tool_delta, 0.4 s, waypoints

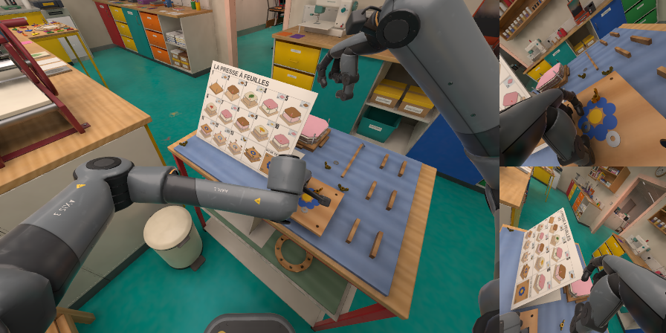R 195 206 433, 0 100 0, -18 -1 98, 25, tips 17 18 107, 27 75 109, 6 44 75, -13 40 67. L 144 484 338, 1 100 1, -49 1 -87, 21, tips 17 -20 107, 26 -72 108, 6 -44 74, -13 -40 66. Base. Head 0 47. Camera 521, 0 73 68, 100 0 0

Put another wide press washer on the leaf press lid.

R499500500500500500499t500500500i500500500m500500500r500500499 L508496489500500498484t501489498i499512497m500500495r500500494 B500500500 E501500
